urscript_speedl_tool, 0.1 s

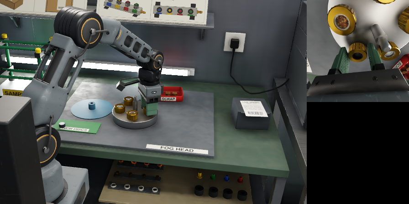R 0 631 1151, 0 100 0, -34 0 94, 43. Base. Camera 698, 1 47 88, 100 -3 0

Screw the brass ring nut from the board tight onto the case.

speedl(in_tool([0.000, 0.000, 0.000, -0.01, 0.00, -2.20]), a=5)
rq_move(137)
set_base([0.000, 0.000, 0.00])
